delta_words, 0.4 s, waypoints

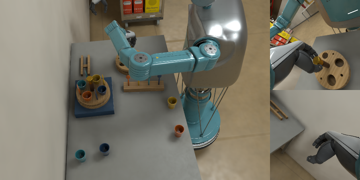R -237 1032 1350, 1 100 0, -98 1 -20, 44, tips 15 17 125, 21 76 126, 5 76 125. L -49 1033 1036, 0 100 -1, -54 -1 -84, 35, tips 16 -22 124, 21 -72 125, 4 -72 125. Base. Camera 1170, -1 81 59, 100 2 0

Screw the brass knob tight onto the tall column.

R down 1 tipaway 0 open 1t500500500i500500500m500500501 L up 1 ccw 41 open 2t499501500i500499500m500500500 B500500500
